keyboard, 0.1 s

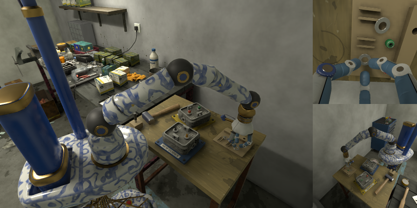R 360 663 605, 1 100 0, 95 -1 31, 16, tips 0 -16 146, 14 8 147, -14 8 146. Base. Camera 708, -3 56 82, 100 5 0

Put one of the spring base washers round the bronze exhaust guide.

> f4
